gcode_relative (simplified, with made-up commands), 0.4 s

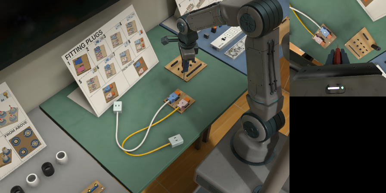R 454 -93 900, 0 -1 -100, 74 -68 0, 20. Base. Camera -127 784 1932, 44 -48 -76, -75 -66 -2

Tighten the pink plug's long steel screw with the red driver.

G91 G1 X-43.2 Y61.3 Z-9.3 A0.1 B-0.1 C35.4 S14.8
